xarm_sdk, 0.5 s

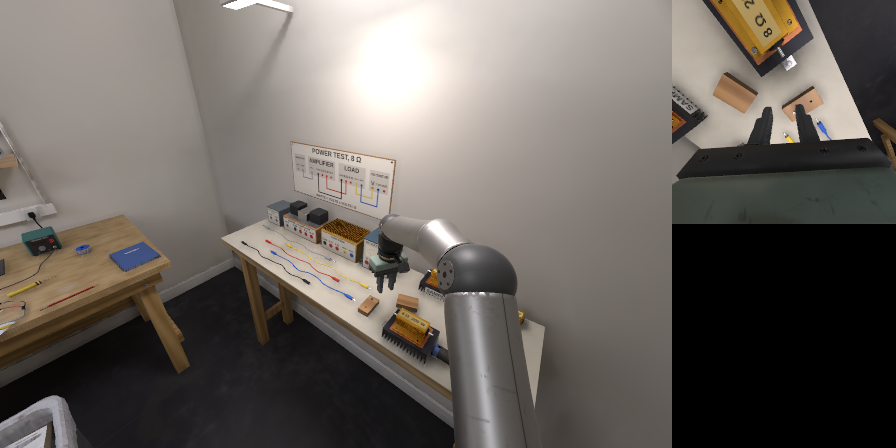R 664 92 114, 0 0 -100, -48 88 0, 30. Base. Camera 23 163 684, 87 13 -47, 14 -99 0
arm.set_servo_cartesian([664.5, 91.9, 113.9, -179.9, 0.0, -151.5])
arm.set_gripper_position(233)
base.move(0.0, 0.0, 0.0)

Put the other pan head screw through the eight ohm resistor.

arm.set_servo_cartesian([687.0, 127.1, 93.4, -179.8, -0.1, -204.5])
base.move(-0.2, 0.1, 0.0)
